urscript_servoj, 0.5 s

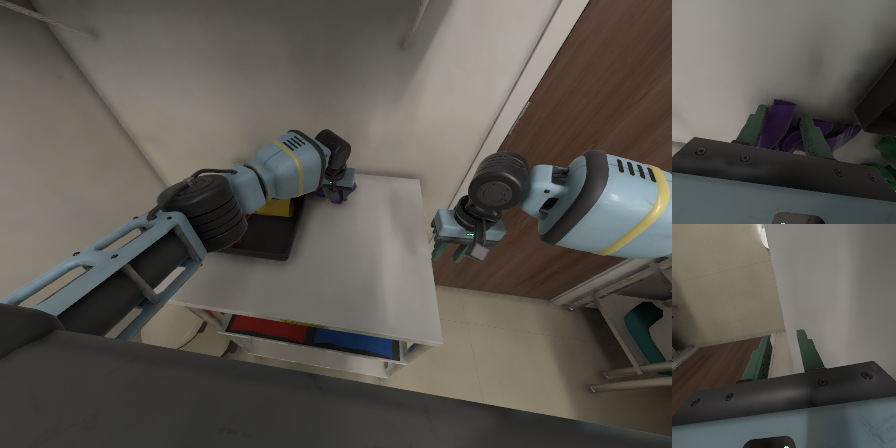R joints 112 43 -95 106 87 -84 62, 481 -194 90, -1 0 -100, -3 100 0, 36. L joints 99 3 -80 38 65 -70 33, 706 88 29, 28 -2 -96, 6 100 0, 48. Torso joints 432. Base. Head 8 50. Camera 177 11 518, 64 9 -76, 15 -99 0
servoj([1.9465, 0.7458, -1.6633, 1.8531, 1.5159, -1.4624, 1.0762]) # right
rq_move(172) # right
servoj([1.7344, 0.0567, -1.3980, 0.6713, 1.1351, -1.2273, 0.5793]) # left
rq_move(144) # left
set_torso([0.432])
set_base([0.000, 0.000, 0.0000])
set_head([0.1460, 0.8665])

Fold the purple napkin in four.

servoj([1.7229, 0.0215, -1.3944, 0.6013, 1.1325, -1.1997, 0.5483]) # left
